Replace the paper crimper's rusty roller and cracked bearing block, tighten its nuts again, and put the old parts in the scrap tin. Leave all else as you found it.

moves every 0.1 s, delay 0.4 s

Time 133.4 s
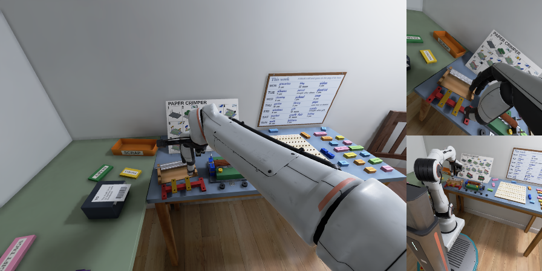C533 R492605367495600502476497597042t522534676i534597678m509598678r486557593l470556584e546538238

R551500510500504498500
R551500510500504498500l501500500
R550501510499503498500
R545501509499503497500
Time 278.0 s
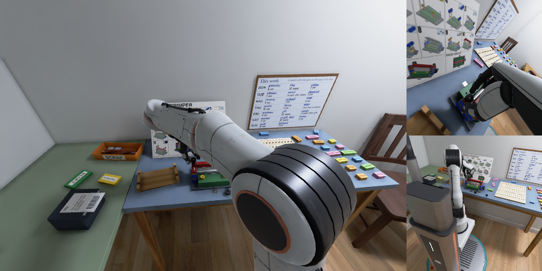C533 R491615385500600500585500553013t528540677i530592678m508558591r486554584l471554577e525536279

R470500520t507511498
R472500495t515522495
R494499469t506507498
R518498461t499497501
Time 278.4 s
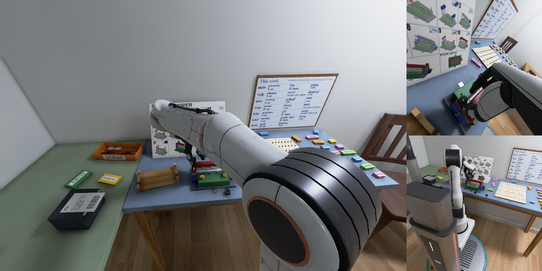C533 R494615387499600499585501553021t521533678i530592678m508558591r486554584l471554577e524537282

R531499479t495491502i499494499
R529499507i499486498
R509501530t498497501
R484500537t499499501i500498500
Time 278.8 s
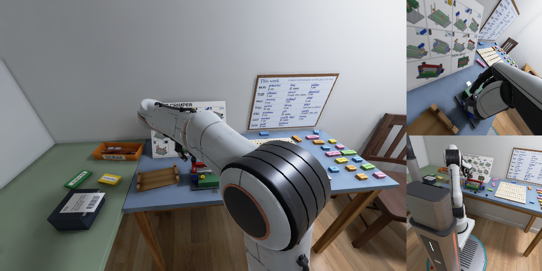C533 R488615382501600500585499553008t534549675i531599679m508558591r486554584l471554577e526535276

R470500520t507506500i500505501
R472501494t514517497i500506501
R493499469t505507498
R519498461t499499499
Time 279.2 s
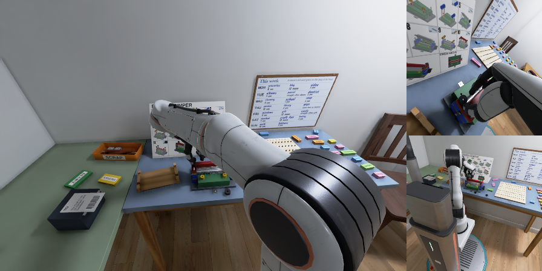C533 R494614387499600499585501553017t520533678i529585677m508558591r486554584l471554577e524537282

R532499478t495495501
R529499506i499488497
R507501529
R484500538t499499500i500498499
